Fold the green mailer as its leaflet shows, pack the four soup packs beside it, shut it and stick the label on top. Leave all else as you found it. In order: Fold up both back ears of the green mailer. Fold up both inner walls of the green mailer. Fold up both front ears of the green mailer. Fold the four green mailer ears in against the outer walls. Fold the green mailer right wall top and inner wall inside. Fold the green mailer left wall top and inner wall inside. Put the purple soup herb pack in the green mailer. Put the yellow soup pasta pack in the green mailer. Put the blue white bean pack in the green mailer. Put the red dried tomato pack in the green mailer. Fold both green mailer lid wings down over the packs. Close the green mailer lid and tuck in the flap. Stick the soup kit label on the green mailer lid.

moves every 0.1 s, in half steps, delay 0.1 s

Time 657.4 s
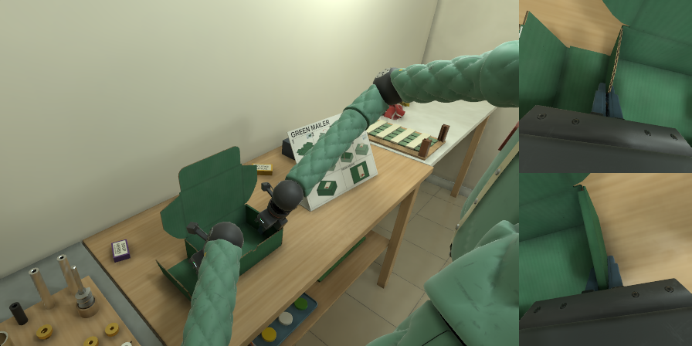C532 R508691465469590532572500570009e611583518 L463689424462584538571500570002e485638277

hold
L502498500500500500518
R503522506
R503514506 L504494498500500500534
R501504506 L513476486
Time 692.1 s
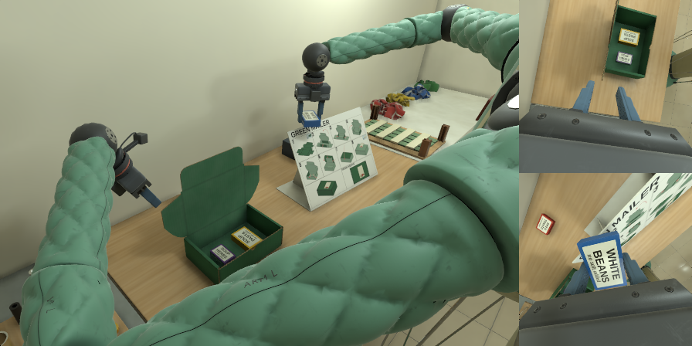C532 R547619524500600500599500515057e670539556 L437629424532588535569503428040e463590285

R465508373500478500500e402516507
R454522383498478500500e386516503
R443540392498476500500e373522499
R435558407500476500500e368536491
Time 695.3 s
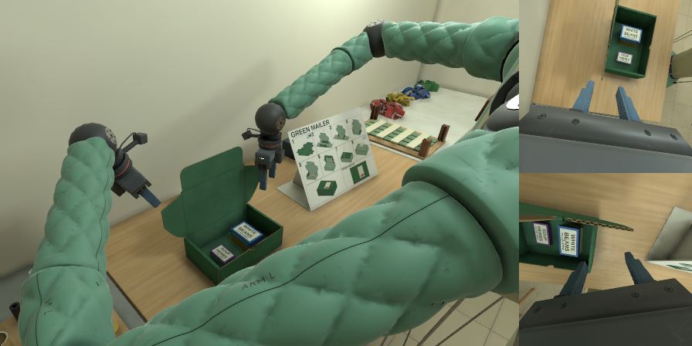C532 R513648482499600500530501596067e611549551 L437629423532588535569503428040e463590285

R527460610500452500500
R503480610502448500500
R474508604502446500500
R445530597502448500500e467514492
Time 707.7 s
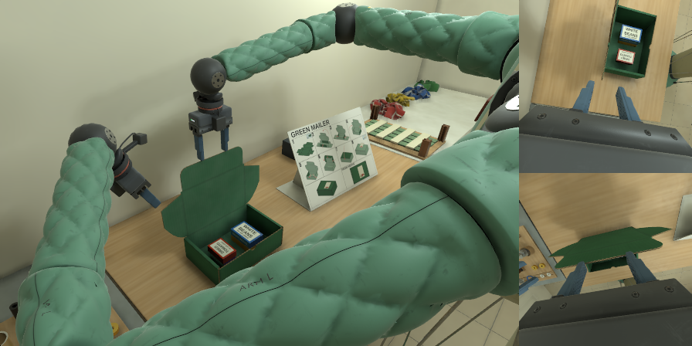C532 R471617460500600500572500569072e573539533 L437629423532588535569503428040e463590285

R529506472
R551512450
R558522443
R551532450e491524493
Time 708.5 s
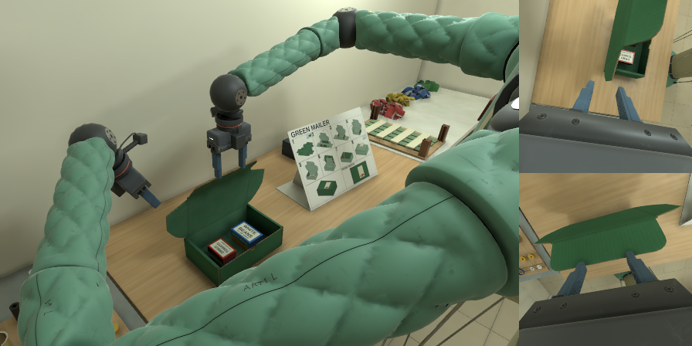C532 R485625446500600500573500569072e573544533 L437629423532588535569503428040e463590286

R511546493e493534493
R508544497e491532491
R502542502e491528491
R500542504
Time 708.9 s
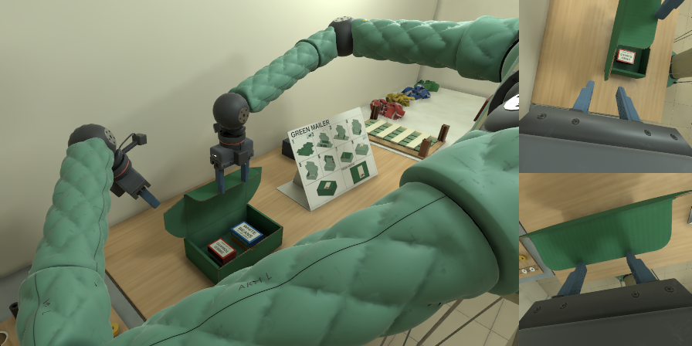C532 R486633445500600500572500569072e573548532 L436629423532588535569503428040e463590285

R497540508
R497528508 L502500502
R519490492 L504506504
R546444477 L509512505
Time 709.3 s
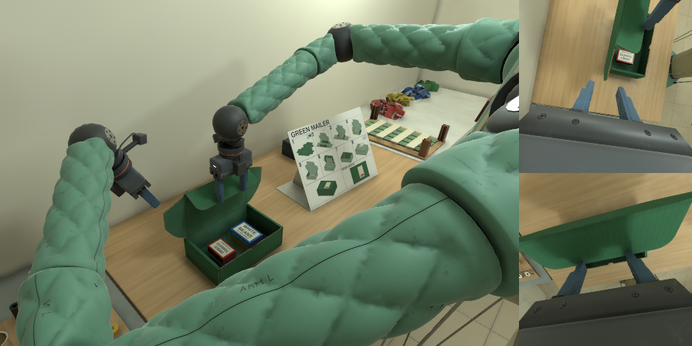C532 R486641445500600500572500569072e573552532 L437630423532588535569503428040e463590285

R559408489500498502500e525454521 L513518507
R562396517500494502500e544442533 L515520508
R554418546501474508500 L513518509
R540456564502454516468 L509512507
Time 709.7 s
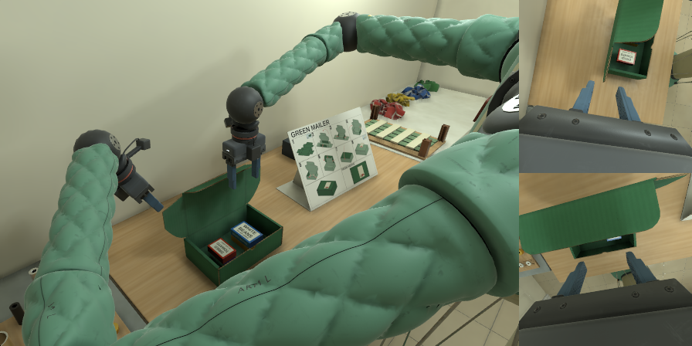C532 R496625445499600500571501570072e579543537 L438634425532588535569503428040e464592286

R527484573502444520500
R518502568502442520500e579500537 L500500502
R515508563502440520500
R515508563502440520500
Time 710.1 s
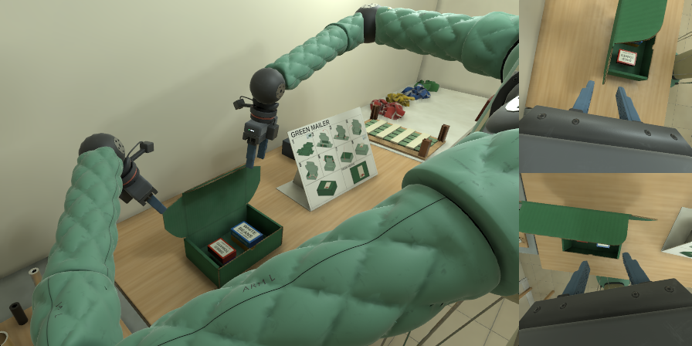C532 R502621460484599498533508594041e602539548 L439636426532588535569503428040e464593287

R519506560502442520500
R519506560503442522500e583508525 L504496500
R519506562503440522500e579506519
R517506562503440522500e579508517
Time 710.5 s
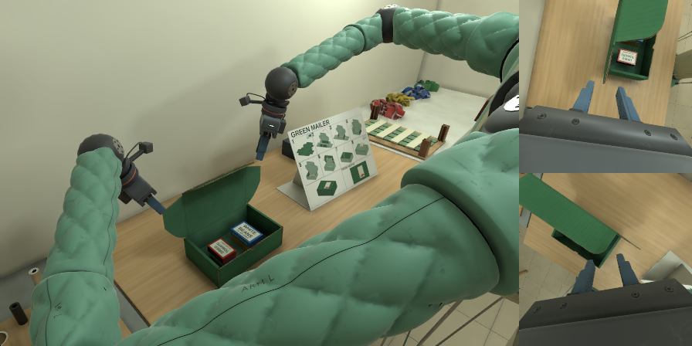C532 R505623473472595489489508599040e621540554 L439636425532588535569503428040e464593287

R519508562502440520500
R519510560503440522500
R514526553503442522500
R509544543502448518500
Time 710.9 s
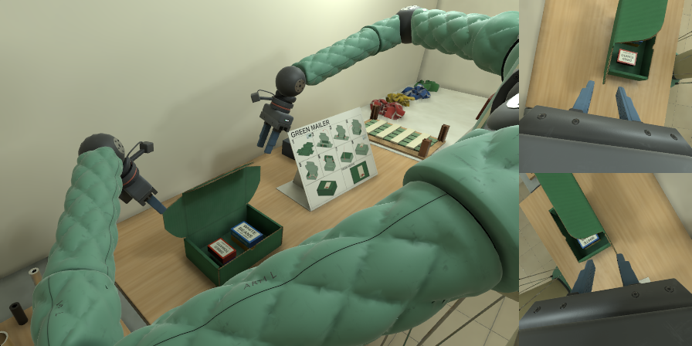C532 R508625485465591478451503587040e634542556 L439636425532588535569503428040e464593287

R501552524501466512500
R494546503501486506500e477522497
R495528495e473510497
Re484510498
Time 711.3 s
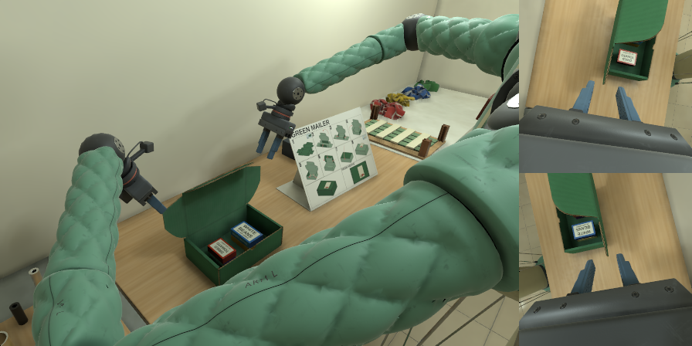C532 R508636491464588469431497572040e638547557 L439636426532588535569503428040e464593287

hold
hold
hold
hold
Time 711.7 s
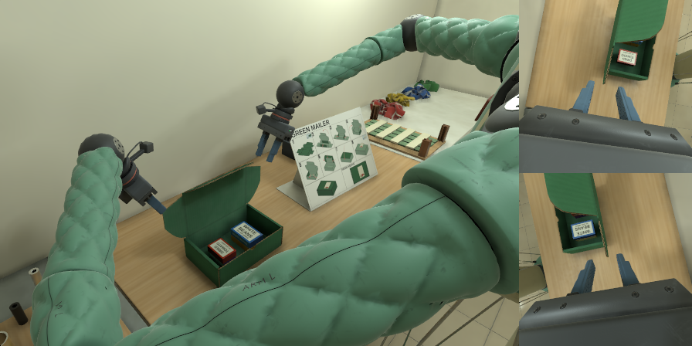C532 R508636491464588469431496572040e638548557 L439636425532588535569503428040e464593287

R500498498 L502498502
hold
hold
L502496500
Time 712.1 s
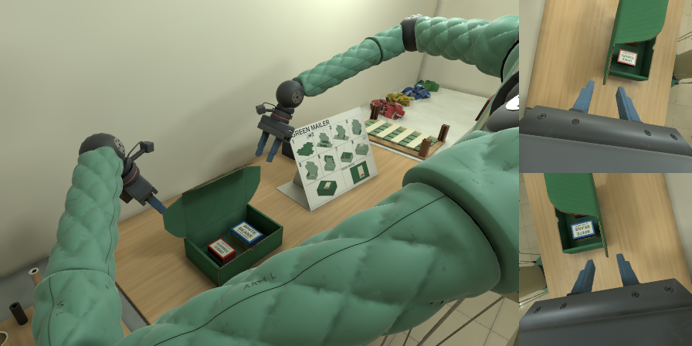C532 R508636491464588469431496572040e638548557 L439636426532588535569503428040e464593287

hold
hold
R495516493 L509516505498500500500
R486534487500502498500 L516534512
R480546484 L518548518
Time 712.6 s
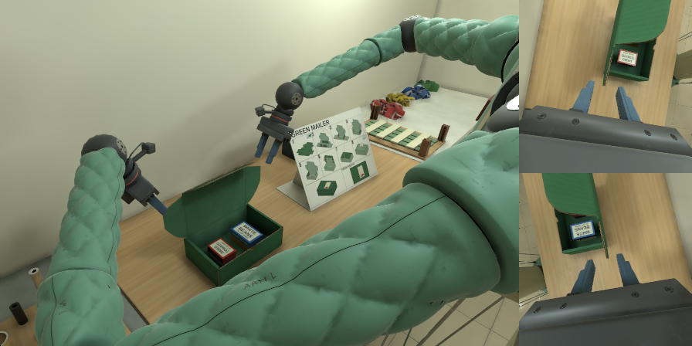C532 R507639490464588469431497572040e637548556 L440638427532588534569503428040e464594288

R478546484e453526491 L518550518
R484540486498500500500e457522491 L518540514500498498500
R489526489498502500460 L515526508498498500460
R497512492 L511510505
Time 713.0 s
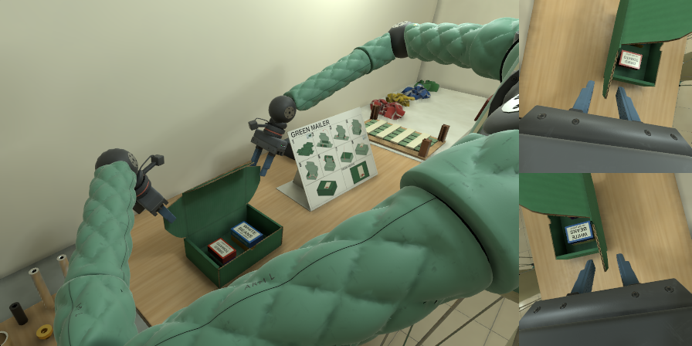C532 R502649487464588469432498573040e629554555 L443649431533588533570501428039e466599291

R502500498
hold
hold
hold
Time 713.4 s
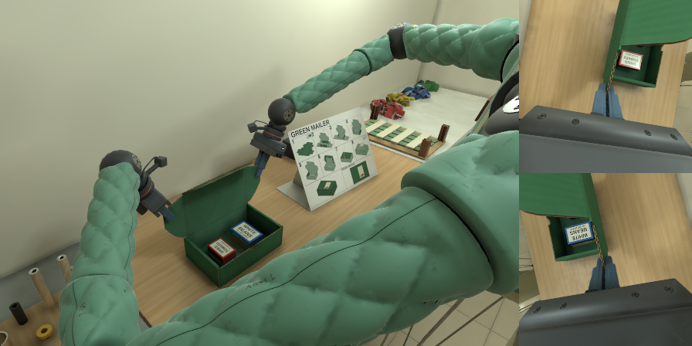C532 R502649486464588469432498573002e628554555 L444649431532589533570502428002e466599292

R502498498502502500500 L502498498500498500500
R505496495502512502500 L505498495502488500500
R509498489502526502500 L511498491502474500500
R514498482502540502500 L516498486504460502500
R515498476502550504500 L522498483504450502500
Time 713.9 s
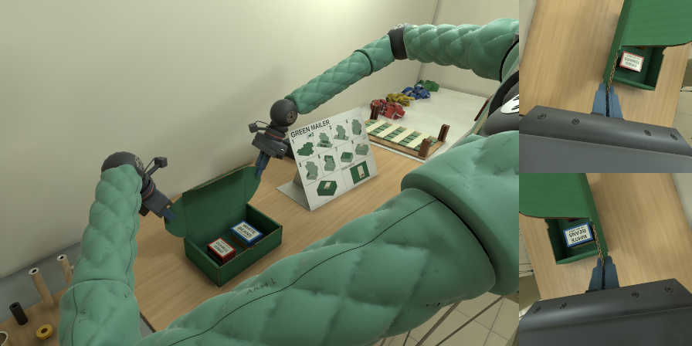C532 R503649485460588474442497581002e630556555 L445649430527588538578503438002e468600286

R515498474502556504500 L524500483506444499500
R511500473500558504500 L525500487506442499500
R507502475500556504500 L525500491504442500500
R505504475501556506500e474556483 L525502493506444499500
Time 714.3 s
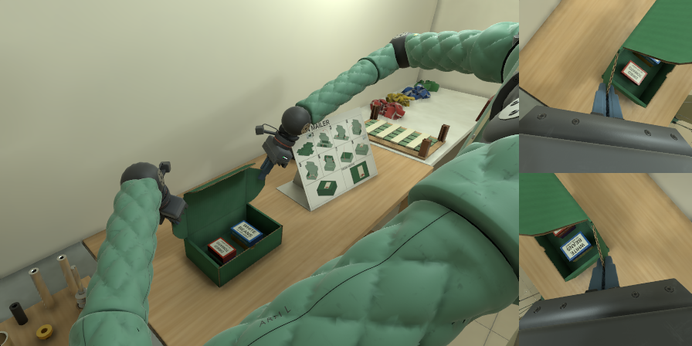C532 R505649480450586494480495598002e631566553 L450649427508587549597505475002e473602275

R505504473501556506500e463554480 L528502495506444499500
R503502473499556506500e457556477 L528502497506444499500
R501502474499556506500e451558474 L528502501506444499500
R497502474499556506500e444558470 L527502503508444499500
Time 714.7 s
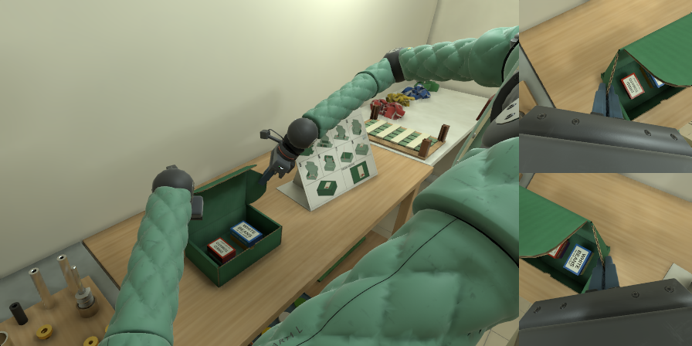C532 R506650475448584516522495598002e624578549 L455650426486585551598506518002e479609273

R495502474499556506500e440558465 L527502505508444499500
R493502477499554506500e439556463 L525502507508446497500
R491502479497554506500e441554461 L523502511508446497500
R491502479497552508500e443552458 L523502511510448499500
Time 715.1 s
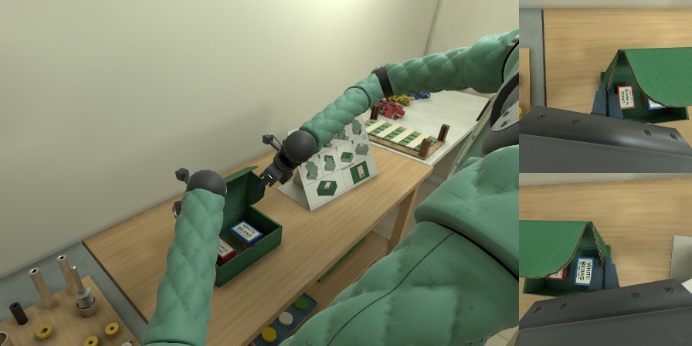C532 R504651470454581536560498580002e612590541 L460651427466582546583502556002e485621278

R498504480503538512500 L523506503515462504500
R508510481512520517500 L522510495518480512500
R518518478521510522500 L522518485524490519500
R522524477527504525500e485532476 L522524481527496527500
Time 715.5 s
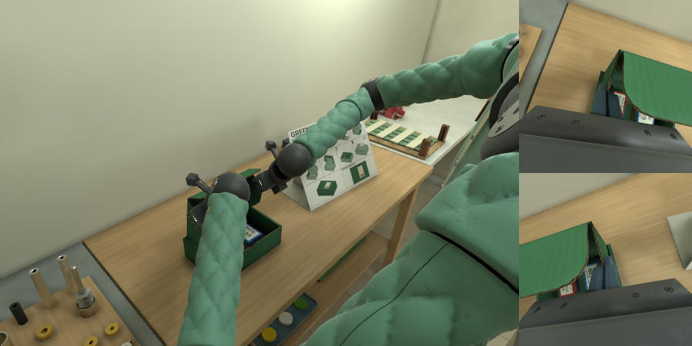C532 R504652467457576549577503564002e608596536 L463652428453576545567498574002e492628278

R524532477534500528500e483532474 L522532477532500533500
R524536479536498530500e483534472 L522538477532502535500
R522538483538494530500e483532474 L518540480530504535500
R519536488535494526500e483528476 L514538482528506533500
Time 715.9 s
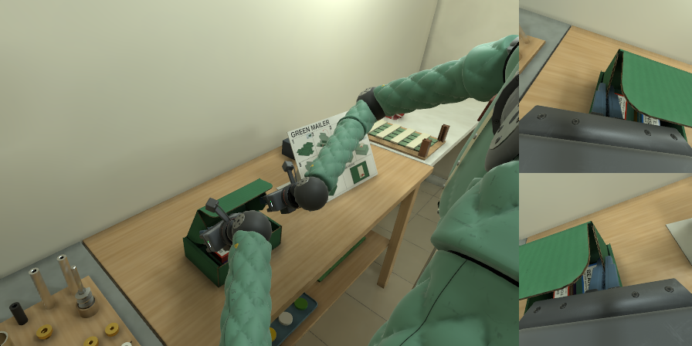C532 R509659462441548565576504565002e604605530 L468659423437548561568497573002e511636262

R515534492531494523500e483524478 L511534487524506529500
R513530494526496519500e483522478 L511530491521504526512
R510518497516498512500 L509518495512502515500
L506506497502500504500
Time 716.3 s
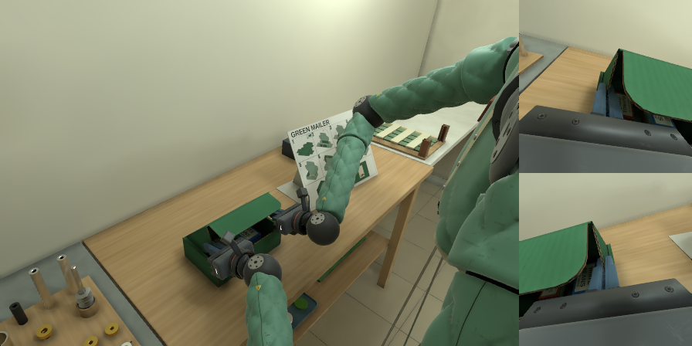C532 R511666460433525570573501569002e602609526 L470665421432524569571499570002e525642258

hold
R502498500 L504498498
L522490479e498488482
L545482454e507476459
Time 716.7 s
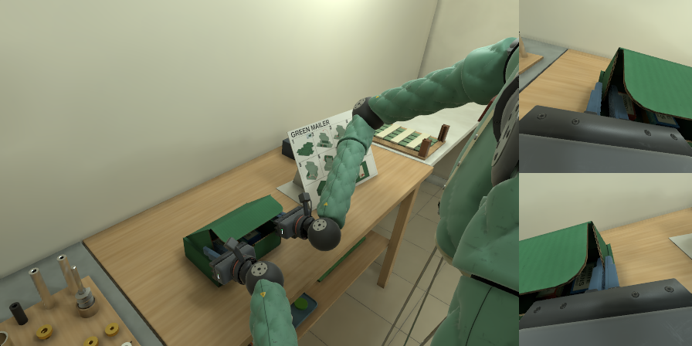C532 R511666460433523571573501569002e601609525 L471666419432522570571499570014e528642256

R502498500500500500500 L569472434494504501500
L584466424486510502500
L581462436474524503500
L575460451462536502500e399380443
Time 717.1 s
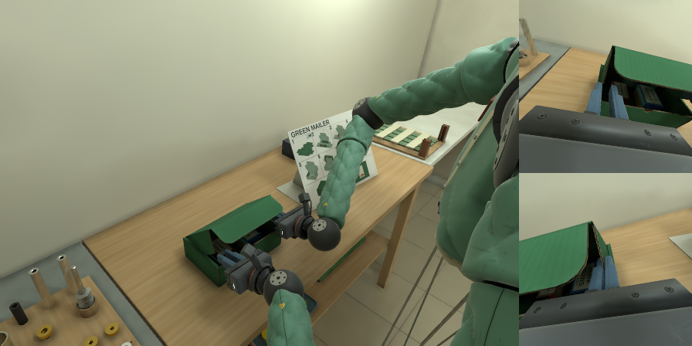C532 R511666460433523571573501569002e601609525 L486661405436527572575504566014e526628239

L563462469456540503500e378376472
L556464479452540504540e388390493
L542466499452542504540e416430518
L530468519452542504540e438474535
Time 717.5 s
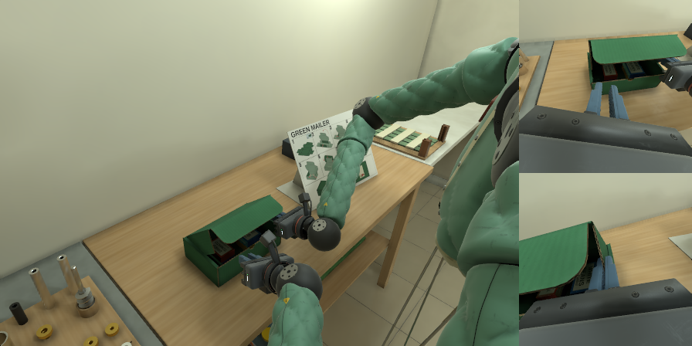C532 R511666460433523571573501569002e601609526 L497654399453547575588521542022e508610235

L518472534458536503531e448504556
L509474543464532502500e440506571
L503478546466530502500
L502478548466530502500
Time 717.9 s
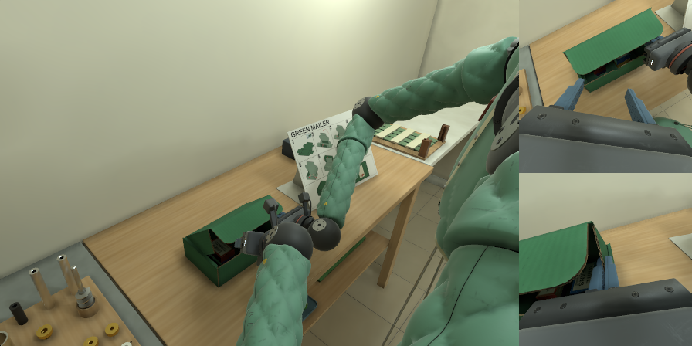C532 R511666460433523571573501569002e601609526 L501648406473571566595531505075e493608249

L502476548464532502500
L500476552460536503500
R504498500 L497476559456538503500
L493476563454540503500
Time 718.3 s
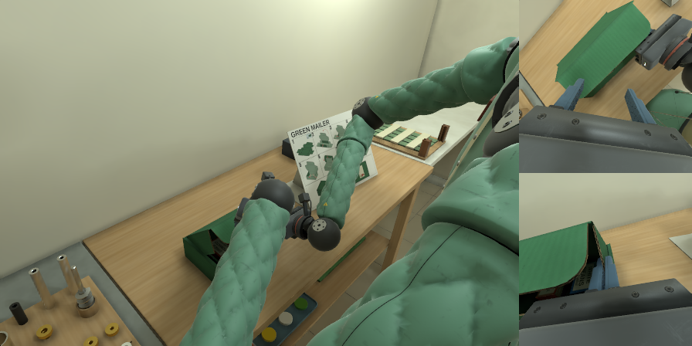C532 R511666460433522571573501569002e601609526 L500644417486586549592530473075e477607273

L487480562452540504500
L485488560452540504500
L483496560454540503500
L485516548464532502500
